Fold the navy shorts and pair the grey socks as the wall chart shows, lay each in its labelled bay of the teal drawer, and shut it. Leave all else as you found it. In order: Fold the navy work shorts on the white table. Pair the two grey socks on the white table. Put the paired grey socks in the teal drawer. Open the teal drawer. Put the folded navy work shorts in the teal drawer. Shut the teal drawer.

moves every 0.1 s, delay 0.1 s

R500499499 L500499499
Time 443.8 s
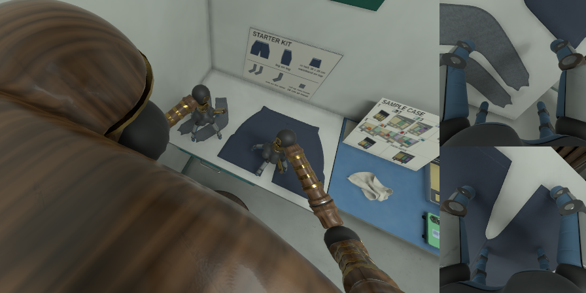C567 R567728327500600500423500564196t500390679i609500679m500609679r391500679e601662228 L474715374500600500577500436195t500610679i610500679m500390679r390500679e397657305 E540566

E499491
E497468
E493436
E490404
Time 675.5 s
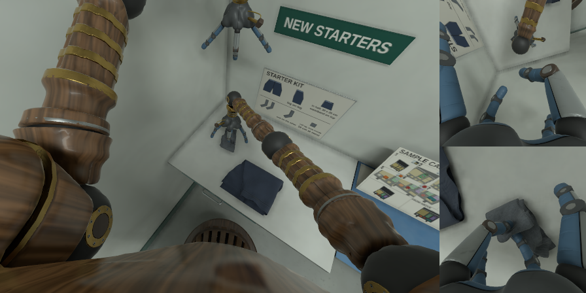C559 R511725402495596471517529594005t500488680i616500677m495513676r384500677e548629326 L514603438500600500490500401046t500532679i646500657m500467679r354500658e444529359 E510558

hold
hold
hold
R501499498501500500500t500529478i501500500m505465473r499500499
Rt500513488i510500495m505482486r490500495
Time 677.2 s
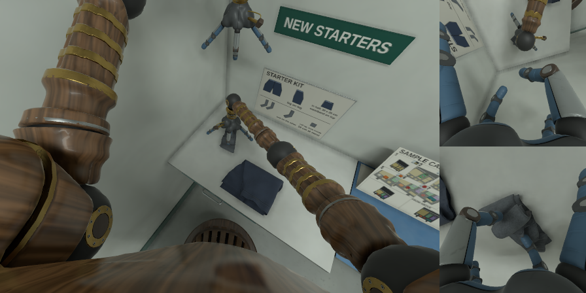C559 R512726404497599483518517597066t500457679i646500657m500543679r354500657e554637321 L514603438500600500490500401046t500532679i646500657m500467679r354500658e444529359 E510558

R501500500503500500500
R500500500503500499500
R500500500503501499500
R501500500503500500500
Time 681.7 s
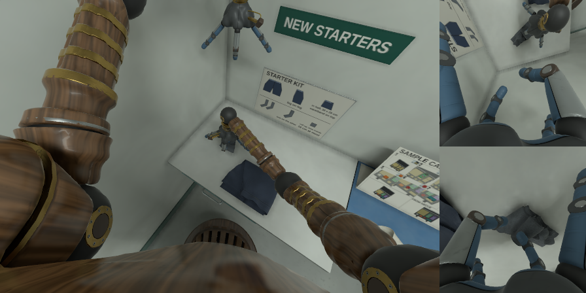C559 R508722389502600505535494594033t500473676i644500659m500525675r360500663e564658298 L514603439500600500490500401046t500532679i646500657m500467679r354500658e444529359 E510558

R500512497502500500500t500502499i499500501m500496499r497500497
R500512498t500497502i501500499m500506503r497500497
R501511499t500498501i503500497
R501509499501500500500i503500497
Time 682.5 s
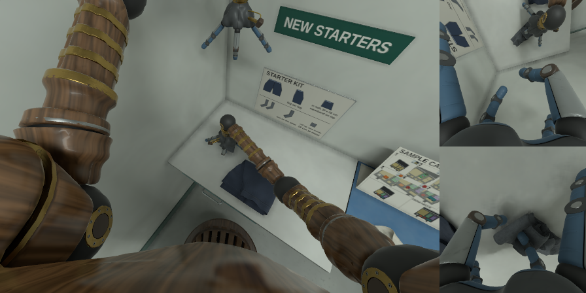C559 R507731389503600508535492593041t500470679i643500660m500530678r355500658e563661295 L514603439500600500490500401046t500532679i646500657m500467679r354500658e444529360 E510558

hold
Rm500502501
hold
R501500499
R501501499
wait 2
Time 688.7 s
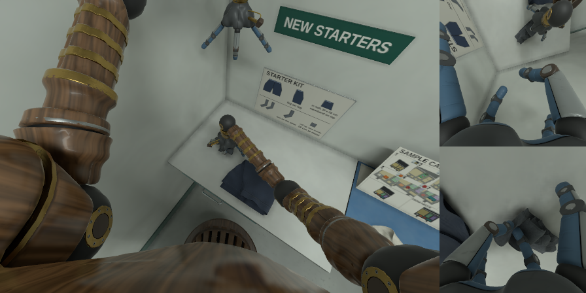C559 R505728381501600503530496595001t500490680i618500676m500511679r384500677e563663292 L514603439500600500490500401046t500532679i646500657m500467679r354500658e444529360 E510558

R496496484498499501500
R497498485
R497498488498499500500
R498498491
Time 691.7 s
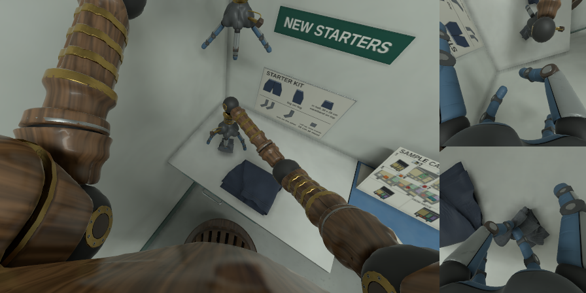C559 R506716384495597475518525595001t500490680i616500677m500510679r384500677e561650309 L514603439500600500490500401046t500532679i646500657m500467679r354500658e444529359 E510558

R505500515498497501500
R505501515498497500500
R504503515499497500500
R504504515499497500500
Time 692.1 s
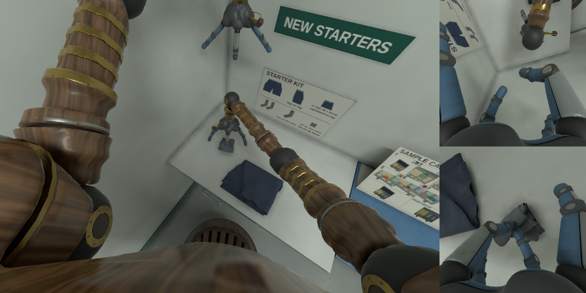C559 R508717391496595471513530595001t500490680i616500677m500510679r384500677e557642317 L514603438500600500490500401046t500532679i646500657m500467679r354500658e444529359 E510558

R505504515499498500500
R504504514501498500500
R504505513503498500500
R503506512504498500500
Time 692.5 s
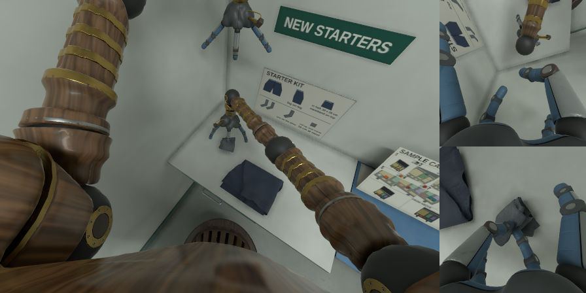C559 R509719398497595469510531595001t500490680i616500677m500510679r384500677e552633324 L514603438500600500490500401046t500532679i646500657m500467679r354500658e444529359 E510558

R504507511504499500500
R503507510503499500500
R502507508503499500500
R502504505503499499500
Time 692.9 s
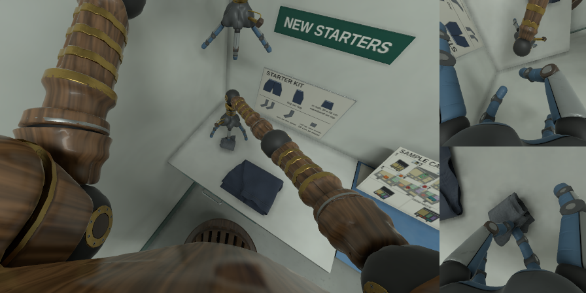C559 R510723404497596473508527596001t500490680i616500677m500510679r384500677e547627327 L514603438500600500490500401046t500532679i646500657m500467679r354500658e444529359 E510558

R502503501
hold
hold
R501498497
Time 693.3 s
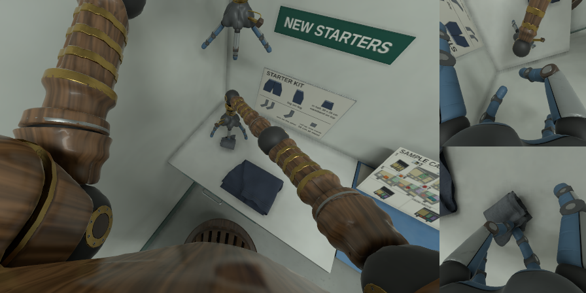C559 R511725406498597475507525596001t500490680i616500677m500510679r384500677e544624329 L514603438500600500490500401046t500532679i646500657m500467679r354500658e444529359 E510558

hold
hold
hold
hold
R502498495
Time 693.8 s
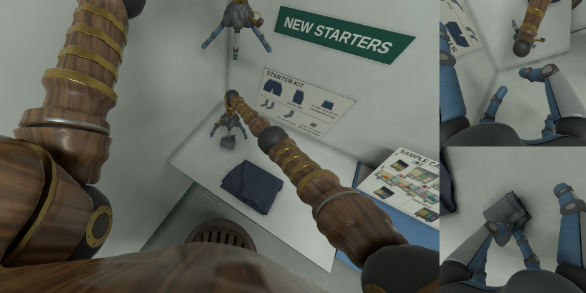C559 R511725407498597475507525597001t500490680i616500677m500510679r384500677e544624329 L514603438500600500490500401046t500532679i646500657m500467679r354500658e444529359 E510558

R502497494
R502497494
hold
hold
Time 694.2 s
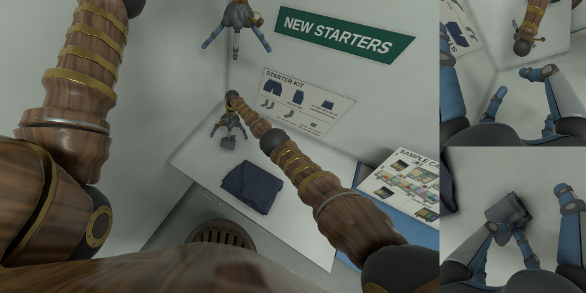C559 R511725406498597475507525597001t500490680i616500677m500510679r384500677e546626328 L514603438500600500490500401046t500532679i646500657m500467679r354500658e444529359 E510558

hold
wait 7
R501499497501500500500t500529478i501500499m500461468r499500499
R501499498502500500500t500513488i512500494m500479483r488500494
R501499498502500500500t500489496i517500491m500508496r483500491
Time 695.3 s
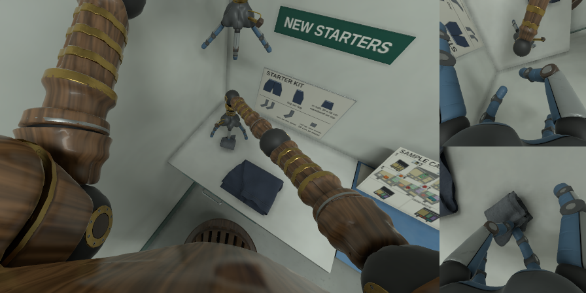C559 R511725406498597476507525597001t500490680i616500677m500510679r384500677e546627327 L514603438500600500490500401046t500532679i646500657m500467679r354500658e444529359 E510558

R501499499503500500500t500478501i522500486m500522501r478500487
R502499500503500500500t500477501i516500489m500526503r484500489
R502499500504500500500t500486502i513500490m500518504r487500490
R501499500504500500500t500497500i508500494m500507501
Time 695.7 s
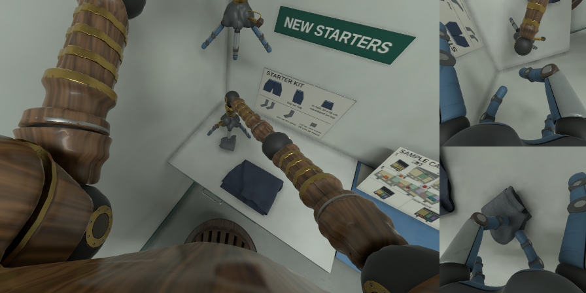C559 R511725407498598479507521598037t500470679i638500664m500527678r361500664e549630326 L514603438500600500490500401046t500532679i646500657m500467679r354500658e444529359 E510558

R501500500504500500500m500501500r496500496
R501499501504500500500
R501500501504500500500
R501500501504500500500
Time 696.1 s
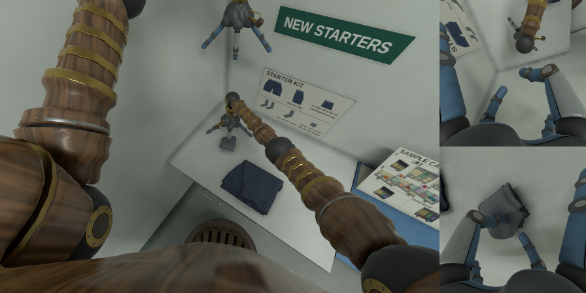C559 R511725408498599485507515599047t500467679i646500657m500533679r355500658e552634323 L514603438500600500490500401046t500532679i646500657m500467679r354500658e444529359 E510558

R501499501504500500500
R501500501504500500500
R501500500503500500500
R500499499502500500500
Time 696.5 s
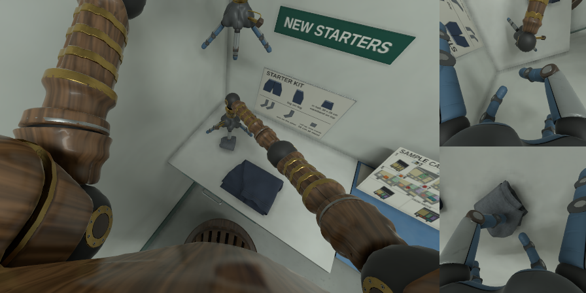C559 R512726410499600491508509599047t500467679i646500658m500533678r354500657e555637321 L514603438500600500490500401046t500532679i646500657m500467679r354500658e444529359 E510558

R500499500
R501499499501500500500
hold
hold
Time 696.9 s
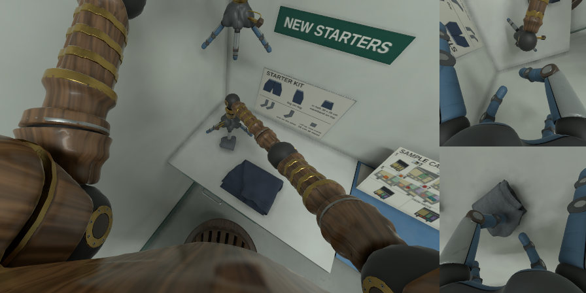C559 R511726410499600493508507599047t500467679i646500658m500533678r354500657e555638320 L514603438500600500490500401046t500532679i646500657m500467679r354500658e444529359 E510558

hold
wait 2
R500499500
R500500501
hold
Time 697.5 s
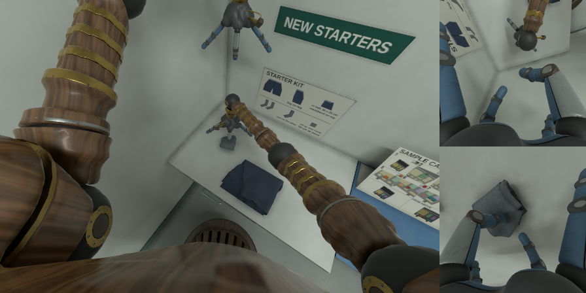C559 R512726410499600493508507599047t500467679i646500658m500533678r354500657e555638320 L514603438500600500490500401046t500532679i646500657m500467679r354500658e444529359 E510558

hold
hold
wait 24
R501496498
R501492498501500499500
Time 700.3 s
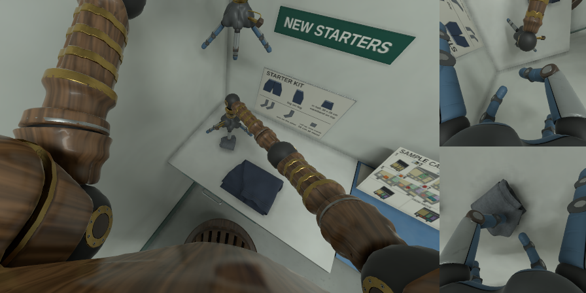C559 R511726411499600493508507599047t500467679i646500658m500533678r354500657e555637321 L514603438500600500490500401046t500532679i646500657m500467679r354500658e444529359 E510558

R500488497501501499500
R500486495501501499500
R501484493502501500500e509502498
R500483491502502500500e511504496
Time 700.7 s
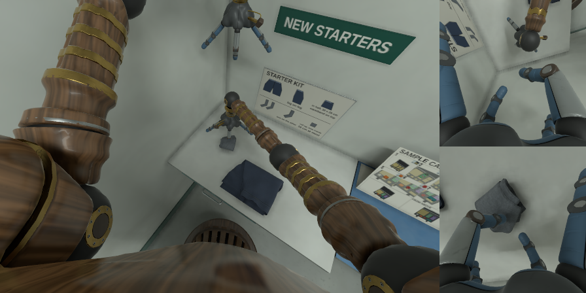C559 R511721410500600495509505599047t500467679i646500658m500533678r354500657e557639319 L514603438500600500489500401046t500532679i646500657m500467679r354500658e444529359 E510558

R500483488502502500500
R499485485502501500500
R499489485501501499500
R499491487501501499500
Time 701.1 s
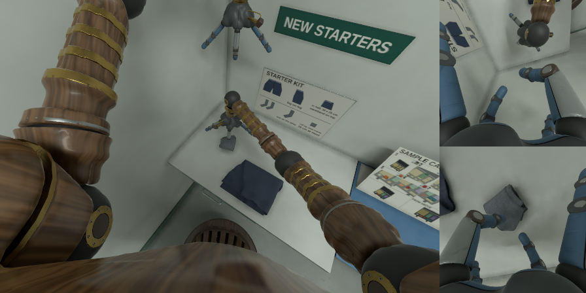C559 R511714405500600499511501599047t500467679i646500658m500533678r354500657e563644315 L514603438500600500490500401046t500532679i646500657m500467679r354500658e444529359 E510558

R499493489501501500500
R499495491
hold
hold
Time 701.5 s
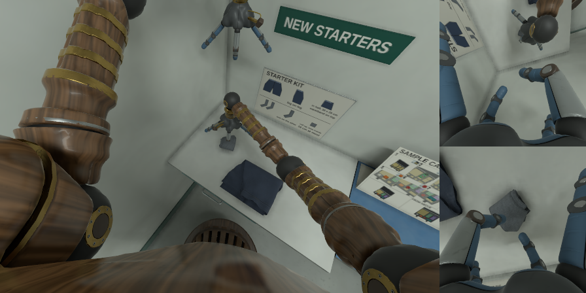C559 R510712401500600500513500599047t500467679i646500658m500533678r354500657e565647311 L514603439500600500490500401046t500532679i646500657m500467679r354500658e444529359 E510558

R500499499
hold
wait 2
Rt500497502i498500502m500503502r501500502
Rt500478506i490500508m500522506r510500508
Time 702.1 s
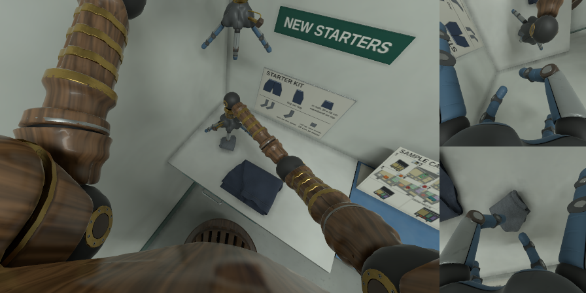C559 R510712401500600500512500599047t500467679i646500658m500533679r354500657e564647311 L514603438500600500490500401046t500532679i646500657m500467679r354500658e444529359 E510558

Rt500456506i478500515m500549506r523500516
Rt500440500i470500517m500564499r527500517
Rt500448494i475500513m500554494r518500509
Rt500469493
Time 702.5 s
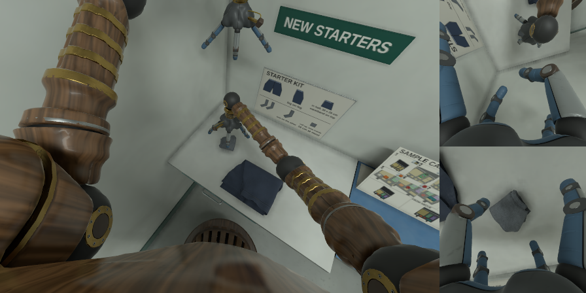C559 R510712401500600500512500599159t500411685i620500675m500589684r382500678e564647311 L514603438500600500490500401046t500532679i646500657m500467679r354500658e444529359 E510558

Rr506500500
hold
hold
R501500499t500506500i496500500m500498500r503500500
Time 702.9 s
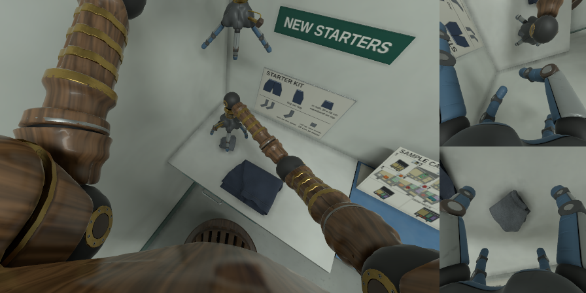C559 R510712401500600500512500599196t500390679i611500679m500609679r390500679e564647311 L514603438500600500490500401046t500532679i646500657m500467679r354500658e444529359 E510558

R501501498500501500500t500514500i491500500m500492500r509500500
R500503498i489500500m500489500r512500500
R500504498501501500500t500508500i490500500m500490500r511500500
R501505498501502500500t500504500i490500500m500490500r511500500
